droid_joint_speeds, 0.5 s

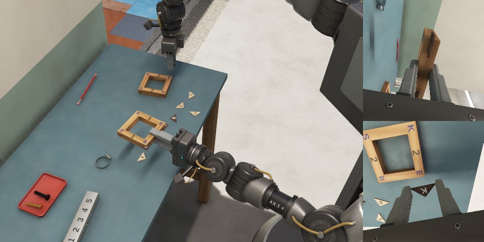R joints 101 81 -116 90 -75 3 -49, 387 -628 85, 0 1 -100, -54 -84 -1, 38. L joints 40 -12 -73 63 13 -7 -56, 574 -293 124, 58 -81 0, 0 0 100, 19. Torso joints 759. Camera 814 457 1014, -27 -63 -73, -92 39 1

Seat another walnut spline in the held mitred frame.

[0.12, -0.47, -0.13, -0.05, 0.08, 0.21, -1.20, 0.74, 0.00, 0.00, 0.00, 0.00, 0.00, 0.00, 0.00, 1.00, 0.000]
